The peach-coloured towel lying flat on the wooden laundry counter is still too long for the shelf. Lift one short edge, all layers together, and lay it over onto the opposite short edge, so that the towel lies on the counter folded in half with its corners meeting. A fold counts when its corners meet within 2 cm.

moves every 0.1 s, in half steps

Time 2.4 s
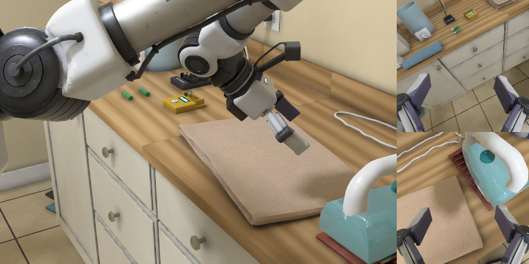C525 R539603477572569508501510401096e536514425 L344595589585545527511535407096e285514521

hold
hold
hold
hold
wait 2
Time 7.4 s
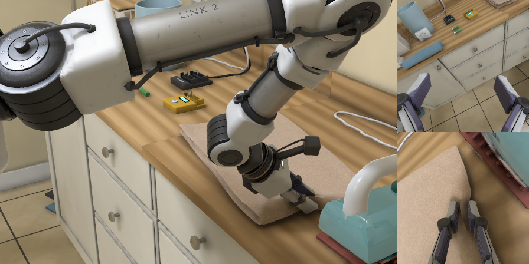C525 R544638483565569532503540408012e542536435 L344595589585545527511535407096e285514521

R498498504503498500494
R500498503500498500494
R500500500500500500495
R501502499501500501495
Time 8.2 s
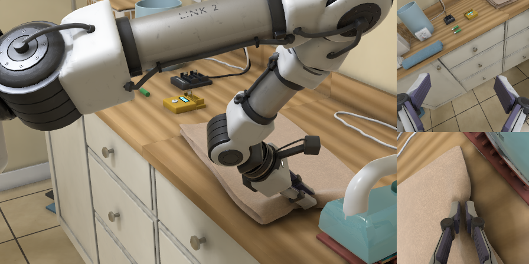C525 R544637484564569533503541409009e542536434 L344595589585545527511535407096e285514521

R499476501494498497500
R497450506490496493500
R492420518489494488500
R488406531489494486500
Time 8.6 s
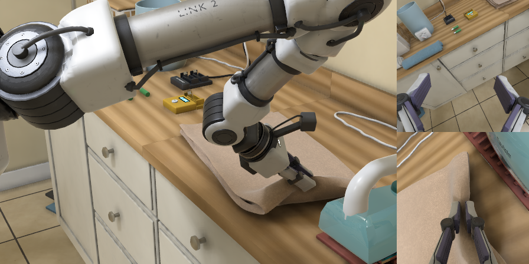C525 R543627486567568531507536407008e542532432 L344595589585545527511535407096e285514521

R482400548488492484500
R477406560486490485500
R474418571486490485500
R471426580488492487500
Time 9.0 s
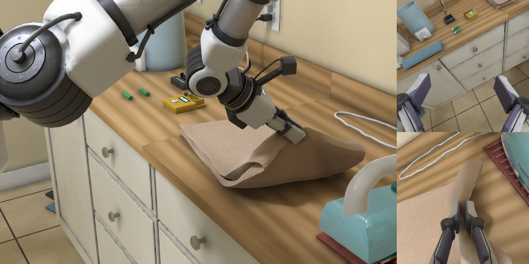C525 R539609499572563529516526405008e528509449 L344595589585545527511535407096e285514521

R469436587488492490500
R466444592489490491500
R465456594487488493500
R463466598487488493500
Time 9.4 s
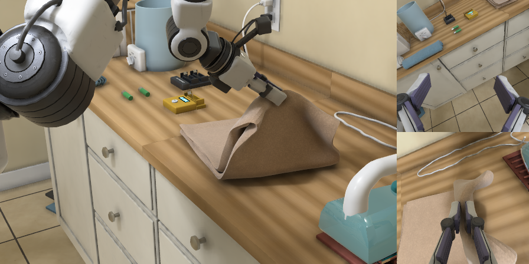C525 R532599518574561528523516404008e499494471 L344595589585545527511535407096e284514520

R466476601487490493500
R466486601489490494500
R469496593490490495500
R472506578492490497500
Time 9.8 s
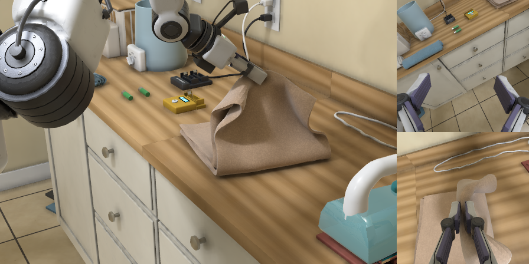C525 R525598538575560527529508405008e477495485 L344596589585545527511535407096e284514520

R480510557493492498500
R488510539496494498500
R495506518
hold
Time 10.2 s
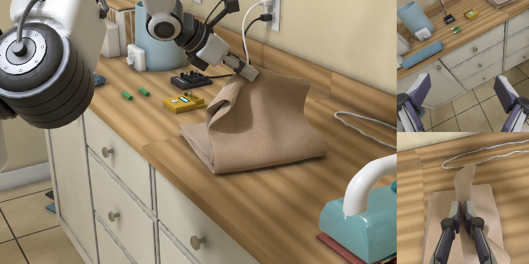C525 R522599546575560528531505405008e471499491 L344595589585545527511535407096e284514520

R502500496500498500500
hold
hold
hold
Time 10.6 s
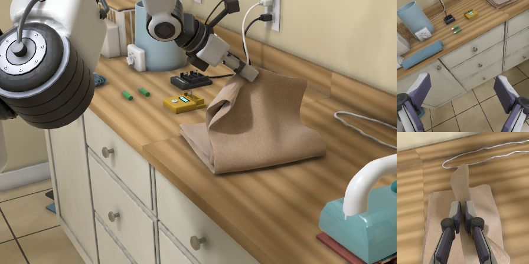C525 R522599546575560528532505405008e471499491 L344595589585544527511535407096e284514520

hold
hold
hold
hold
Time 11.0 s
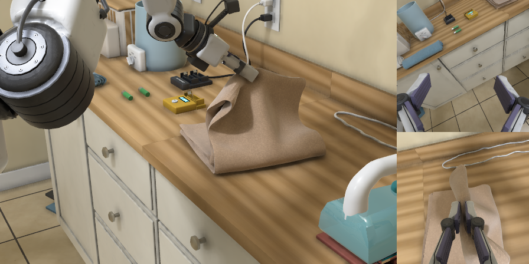C525 R522600546575560528532505405008e471499491 L344595589585544527511535407096e284514520

hold
hold
hold
hold
hold
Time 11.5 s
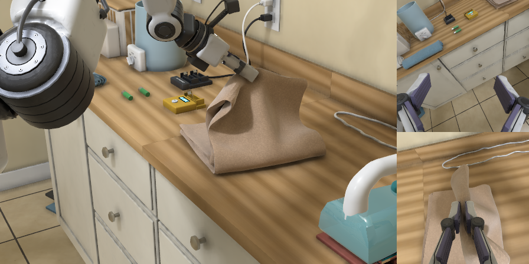C525 R522600546575560528532505405008e471499491 L344595589585544527511535407096e284514520

hold
hold
hold
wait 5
R495506515496496498500
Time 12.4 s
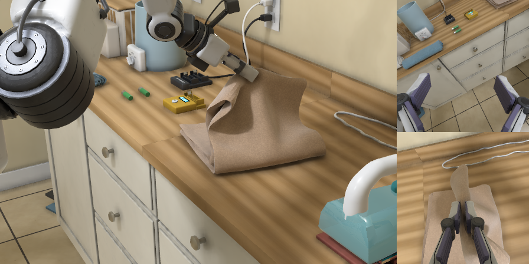C525 R522600546575560528532505405008e471499491 L344595589585544527511535407096e284514520

R488516534490496498500
R480532555486494497500
R476542567485492495500
R474552571483490497500
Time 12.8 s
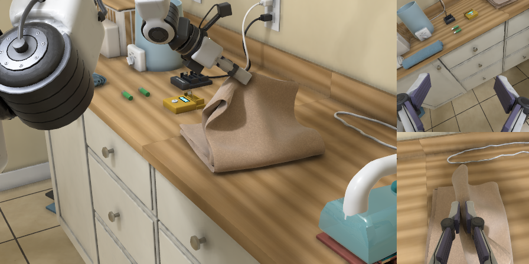C525 R519605556575561525535496406008e466507498 L344595589585545527511535407096e284514520

R477558569483490497500
R479562562483490497500
R479566559480490497500
R479568556479490498500
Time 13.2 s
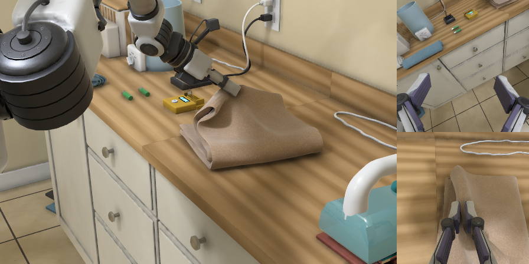C525 R514618569575563521540483410008e463524506 L344595589585545527511535407096e284514520

R482570553476490498500
R486562543476490498500
R491548531477490499500
R495530515480492499500
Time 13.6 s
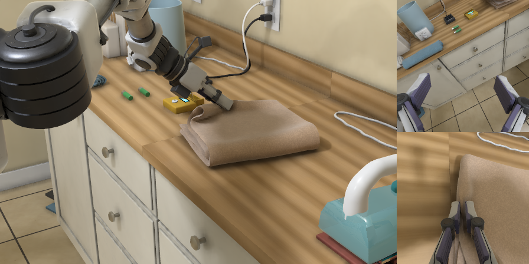C525 R511631579575565514544468416008e462544511 L344596589585545527511535407096e284514520

R498514504486494500500
R500504500
hold
R501500499500498500500
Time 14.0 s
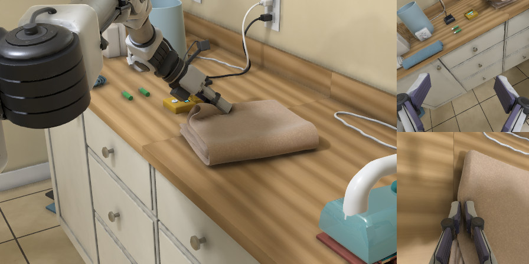C525 R510632580574566512546463420008e462548511 L344595589585544527511535407096e284514520

hold
hold
hold
hold
R500496497502512496500
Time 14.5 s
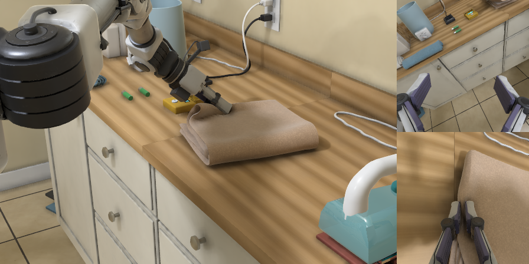C525 R510633580575565512546462420008e462548511 L344595589585544527511535407096e284514520

R500494497505524490500
R500498497505530487500
R500500497503528489500
R499502496502518493500
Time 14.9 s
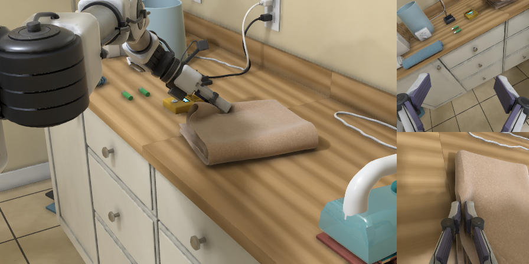C525 R510632581580560499528462412008e460559512 L344595589585545527511535407096e284514520

hold
hold
hold
hold
hold
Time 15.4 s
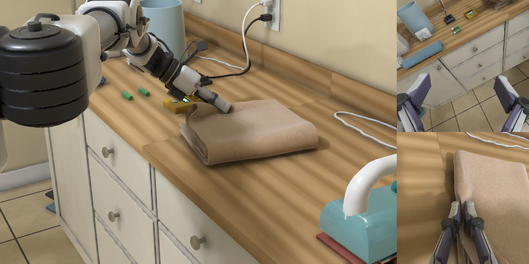C525 R510632581580559499527462411008e460562512 L344595589585544527511535407096e284514520

R500494500500502500515
R498490507500502500531
R497490511
R497490508503500500509
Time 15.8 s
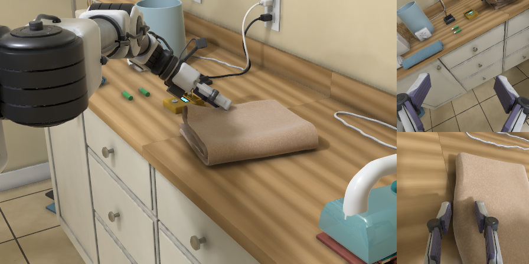C525 R509631583580560498526462411039e460568511 L344595589585544527511535407096e284514520

R493480501507498502500
R486466491511498503500
R478448482515496505513
R470430477520494509500
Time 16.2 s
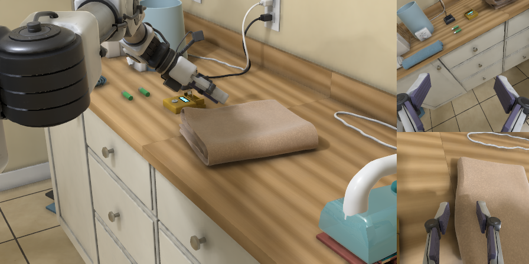C525 R507626583579561503528468409052e458554512 L344595589585544527511535407096e284514520

R465412472524492511520
R466404467524494511500
R470408465521494510523
R475416468517496509500
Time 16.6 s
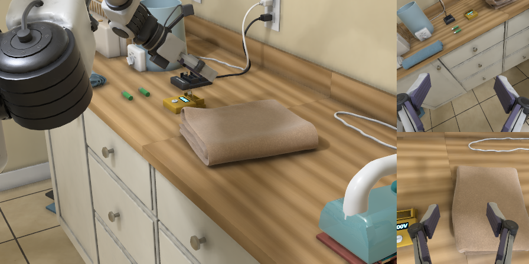C525 R500608577575564518535485407082e452523506 L344595589585544527511535407096e284514520

R481432474513498507514
R486450480508498506500
R493468487505498506500
R499484493503500503500
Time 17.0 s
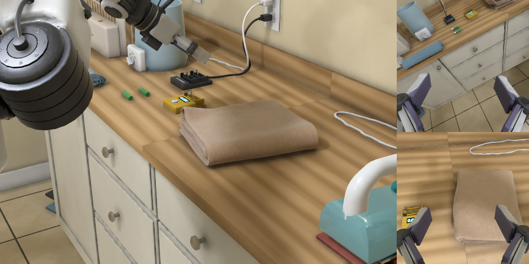C525 R496598573572565524537493407096e448510501 L344595589585544527511535407096e284514520

hold
hold
hold
hold
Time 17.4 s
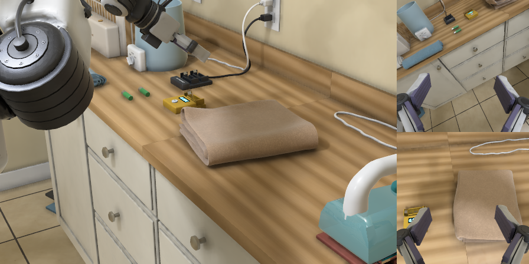C525 R496597573572565524537493407096e447510500 L344595589585545527511535407096e284514520

hold
hold
hold
hold
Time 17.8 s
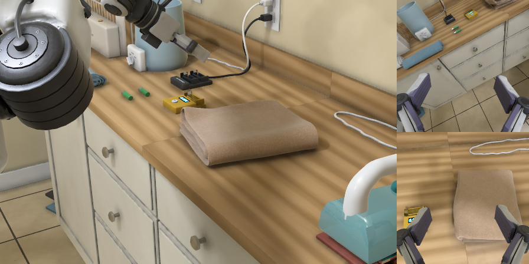C525 R496597573572565524537493407096e447510500 L344595589585544527511535407096e284514520

hold
hold
hold
hold
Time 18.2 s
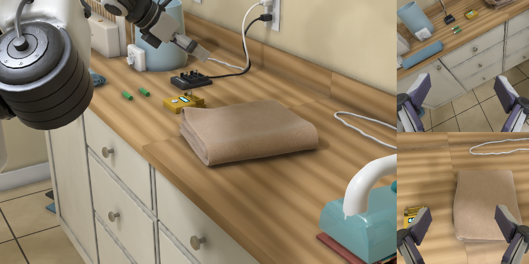C525 R496597573572565524537493407096e447510500 L344595589585544527511535407096e284514520

done
